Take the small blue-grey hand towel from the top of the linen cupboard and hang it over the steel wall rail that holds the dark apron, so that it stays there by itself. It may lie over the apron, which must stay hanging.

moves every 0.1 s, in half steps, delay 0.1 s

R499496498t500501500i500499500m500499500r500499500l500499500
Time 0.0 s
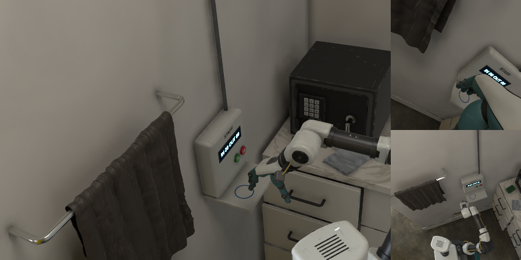C537 R518765514500600500419500558096t515488623i521606624m504606625r487607622l472604602e613726478

R499496498501500502500t500512501i500488501m500488500r500488500l500491505
R496492500501500506500t500511501i500487501l500492504
R495488503501502515500t500514501i500487501m500488500r500489500
R492484506502502521500t500513500i500488500m500488500r500488500l501489503
R490480507501502527500t500512500i500489500m500488500r500488500l500487502
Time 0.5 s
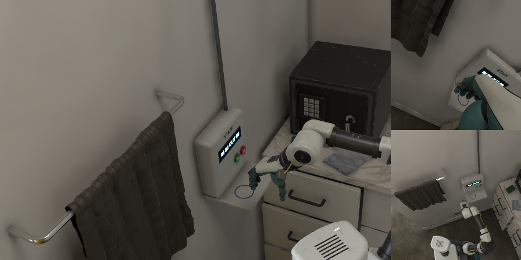C537 R516763516490600501420492559070t515504625i521588626m504591625r488591622l473591608e616729480

R487474509500502530500t500512500i500490500m500488500r500488500l500487501
R485472510502502533500t500511500i500489500m500488500r500488500
R485472510503502535500t500510500i500488500m500488500r500488500l500492499
R485472510503502535500t500509500i500494500m500495500r500495500l500497500
R483472511502502533500t500502500i500495500m500495500r500495500l500496500
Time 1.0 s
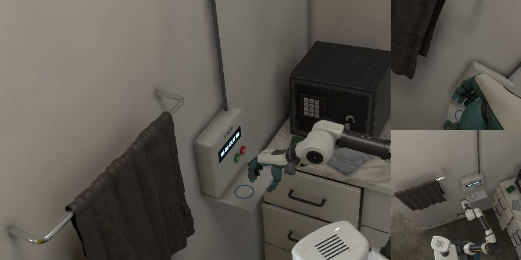C537 R512757519462592502427468560036t515521625i521571626m504573625r488573622l473575609e623738487

R481472512502500533500t500503500m500497500l500497500
R482472514500500534500t500503499i500496499m500498499
R483474516500500534500t501511498i500494499m500497499
R485474515502500533500t500501500i500501500m500499500
R486474512501500531500
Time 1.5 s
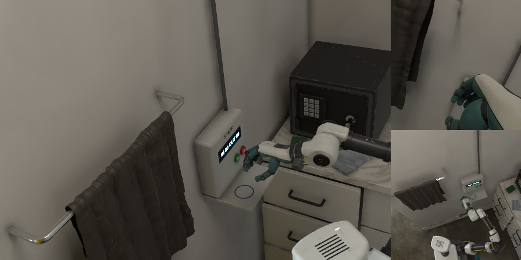C537 R506749524434575503441446560026t515527624i521567625m504569625r488570622l473572609e627748496

R487476509500500530500
R489482508501500522500i500501500
R491486505501500515500
R496490500500500509500
hold
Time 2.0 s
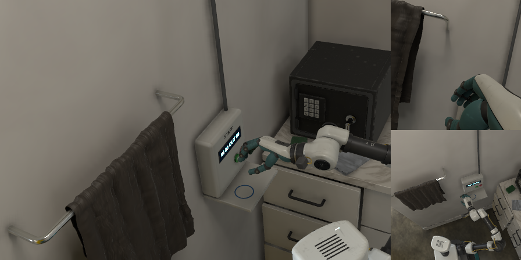C537 R504746526423564502450437560030t515524624i521569625m504569625r488570622l473572609e628754500

hold
hold
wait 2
R495494496
hold
hold
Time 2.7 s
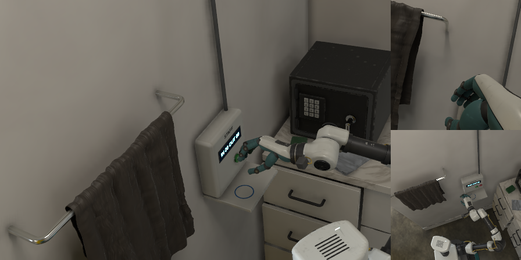C537 R504745525423564502450437560030t515524624i521569625m504569625r488570622l473572609e627753500

hold
R499496498
R502492504495500503500
R503488510488500504500
R505484518481500508500
R507480526475500509500
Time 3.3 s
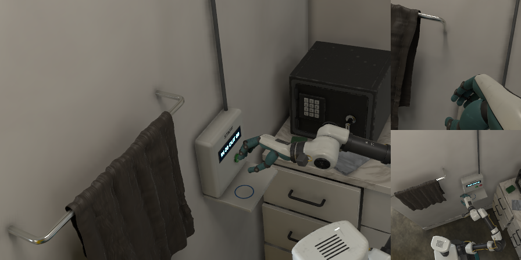C537 R504744527422562499451440563030t515524624i521569625m504569625r488570622l473572609e627755502

R510476531469500510500
R510476536465498512500
R512474539465498514500
R513474538464498512500
R513474538465498512500
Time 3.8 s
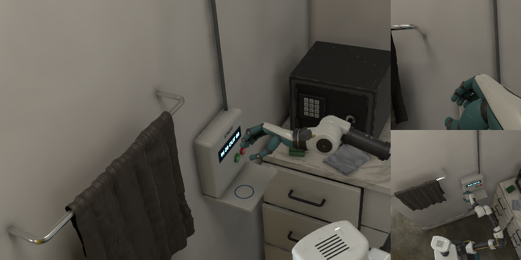C537 R507738536416551481456456578030t515524624i521569625m504569625r488570622l473572609e626761507

R513474538466498513500
R513476538465498514500
R516476539465498514500
R516476539465498516500
R518476538465498516500
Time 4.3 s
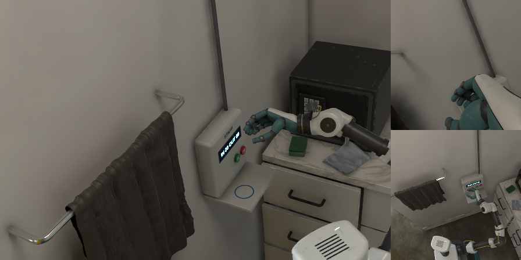C537 R511732546412531465458478588030t515524624i521569625m504569625r488570622l473572609e624765511

R517478536465498516500
R517478536465498516500
R517480536466498518500
R517480536466498518500
R517482536466496518500
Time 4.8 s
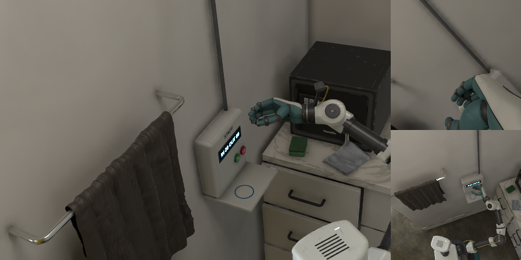C537 R515726556410506457457500590030t515524624i521569625m504569625r488570622l473572609e622768514

R517482536466496518500
R517484536467498520500
R518484534468498521500
R517486532468498521500
R517488532470498520500
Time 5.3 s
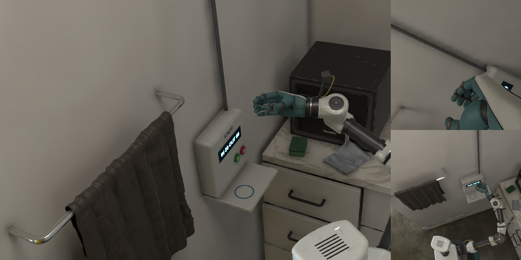C537 R520721567413477457453519586030t515524624i521569625m504569625r488570622l473572609e620771516

R517488532468500521500
R516490530469500523500
R517490527470500525500
R517492527472500524500
R516494526470500525500
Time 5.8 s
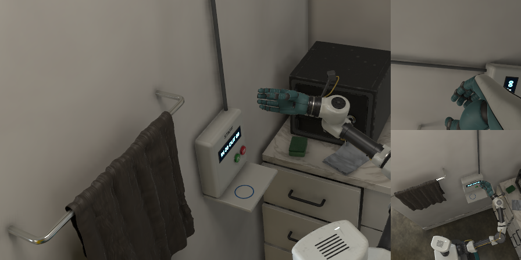C537 R525718576421449467447532579030t515524624i521569625m504569625r488570622l473572609e620777518

R515496524471502527500
R514496522474504527500
R511498521474504527500
R512500519474504527500
R511502517474506527500
